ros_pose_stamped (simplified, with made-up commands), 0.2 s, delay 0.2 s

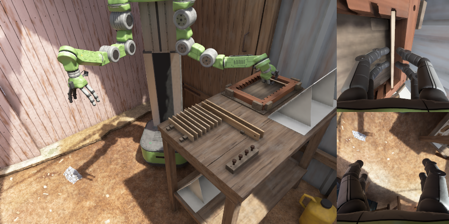R 542 -320 140, 0 0 -100, 15 99 0, 126, tips 18 -74 147, 18 74 147, -18 74 147, -18 -74 147. L 101 762 43, -50 49 -71, -50 51 70, 14, tips 19 14 146, 18 -16 147, -18 -15 146, -18 13 146. Base. Camera 1407 313 722, -79 -16 -59, -14 99 -7
right_pose: {position: {x: 0.5422, y: -0.3201, z: 0.1404}, orientation: {x: -0.076, y: -0.997, z: 0.002, w: 0.001}}
right_gripper: {position: 0.1261}
right_thumb: {thumb_x: 0.0184, thumb_y: -0.0738, thumb_z: 0.1467}
right_index: {index_x: 0.0184, index_y: 0.0737, index_z: 0.1467}
right_middle: {middle_x: -0.0184, middle_y: 0.0737, middle_z: 0.1467}
right_ring: {ring_x: -0.0184, ring_y: -0.0737, ring_z: 0.1467}
left_pose: {position: {x: 0.1006, y: 0.7618, z: 0.0433}, orientation: {x: 0.351, y: -0.856, z: -0.349, w: 0.150}}
left_gripper: {position: 0.0138}
left_thumb: {thumb_x: 0.0185, thumb_y: 0.0141, thumb_z: 0.1461}
left_index: {index_x: 0.0184, index_y: -0.0156, index_z: 0.1467}
left_middle: {middle_x: -0.0184, middle_y: -0.0154, middle_z: 0.1463}
left_ring: {ring_x: -0.0184, ring_y: 0.0131, ring_z: 0.1459}
base: {forward: 0.0000, left: 0.0000, turn_left: 0.000}

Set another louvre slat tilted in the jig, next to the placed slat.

right_pose: {position: {x: 0.5421, y: -0.3200, z: 0.1404}, orientation: {x: -0.076, y: -0.997, z: 0.001, w: 0.001}}
left_pose: {position: {x: 0.1247, y: 0.7361, z: 0.0788}, orientation: {x: 0.352, y: -0.856, z: -0.350, w: 0.149}}
left_gripper: {position: 0.0166}
left_thumb: {thumb_x: 0.0185, thumb_y: 0.0158, thumb_z: 0.1470}
left_index: {index_x: 0.0184, index_y: -0.0173, index_z: 0.1469}
left_middle: {middle_x: -0.0184, middle_y: -0.0160, middle_z: 0.1463}
left_ring: {ring_x: -0.0184, ring_y: 0.0161, ring_z: 0.1469}
base: {forward: 0.0002, left: 0.0001, turn_left: 0.000}
